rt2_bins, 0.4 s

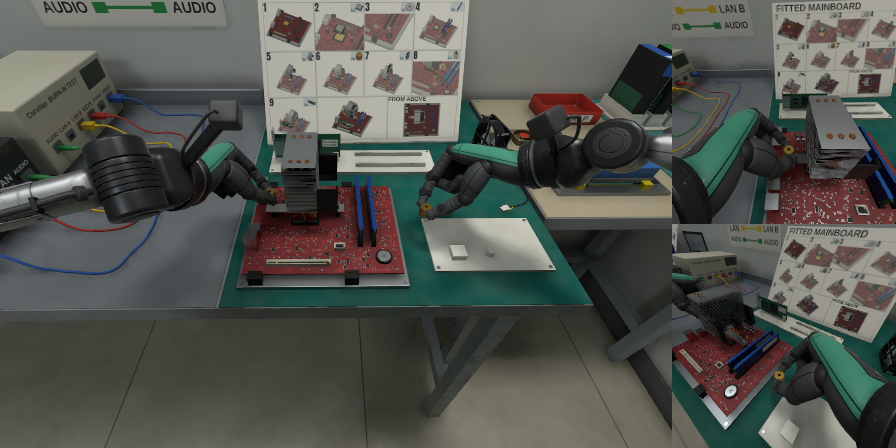R 552 -149 71, -11 56 -82, 95 31 8, 5, tips 15 31 124, 16 57 126, 7 45 62, -10 43 56, -22 41 51. L 576 94 76, 24 -53 -81, -95 -31 -8, 5, tips 18 -32 125, 16 -59 126, 7 -45 63, -10 -43 56, -22 -42 51. Base. Camera 190 -2 403, 70 -2 -72, -2 -100 0

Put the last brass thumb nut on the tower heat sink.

0 134 206 133 127 129 129 255 128 128 128 128 128 128 128 128 128 128 128 128 128 128 128 128 128 128 128 128 128 255 128 128 128 128 128 128 128 128 128 128 128 128 128 128 128 128 128 128
